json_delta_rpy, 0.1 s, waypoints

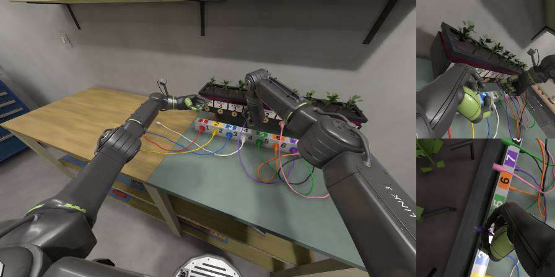R 683 -58 116, 42 42 -81, -26 -80 -55, 2, tips 17 34 107, 18 58 107, 7 45 63, -10 43 56, -22 41 51. L 655 139 176, -34 -92 -21, -94 35 -1, 9, tips 18 -30 106, 18 -64 108, 6 -43 74, -10 -40 66, -21 -39 59. Base. Camera 106 18 504, 72 14 -68, 20 -98 0

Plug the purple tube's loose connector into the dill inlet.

{"right": {"position": {"x": 1.0, "y": -1.0, "z": -0.1}, "rotation": {"roll": 0.0, "pitch": -0.8, "yaw": 0.1}, "grip": 0.00, "thumb": {"thumb_x": 4.9, "thumb_y": 26.0, "thumb_z": -17.0}, "index": {"index_x": 6.0, "index_y": -22.9, "index_z": -18.1}, "middle": {"middle_x": 0.0, "middle_y": -0.2, "middle_z": -0.3}, "ring": {"ring_x": -0.1, "ring_y": 0.1, "ring_z": 0.5}, "little": {"little_x": 0.8, "little_y": -1.0, "little_z": 0.7}}, "left": {"position": {"x": 0.0, "y": 0.2, "z": 0.0}, "rotation": {"roll": 0.2, "pitch": 0.4, "yaw": 0.7}, "grip": 0.10, "thumb": {"thumb_x": 0.2, "thumb_y": 0.9, "thumb_z": 0.7}, "index": {"index_x": -0.2, "index_y": 0.2, "index_z": 0.0}, "middle": {"middle_x": 0.7, "middle_y": 0.4, "middle_z": 0.0}, "ring": {"ring_x": 0.0, "ring_y": 0.1, "ring_z": 0.0}, "little": {"little_x": 0.3, "little_y": 0.0, "little_z": 0.0}}, "base": {"forward": 0.1, "left": 0.2, "turn_left": 0.0}}
